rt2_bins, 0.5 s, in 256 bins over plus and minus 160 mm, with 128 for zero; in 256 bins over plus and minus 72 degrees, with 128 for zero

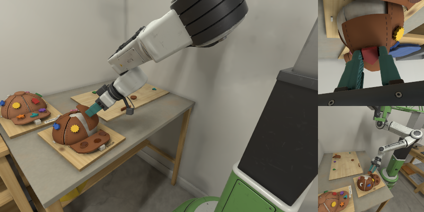R 443 364 978, 49 56 -67, -75 66 0, 28. Base. Camera -128 496 1304, 69 -56 -47, -59 -80 8

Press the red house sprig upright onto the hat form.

0 128 127 113 129 126 128 255 128 128 128
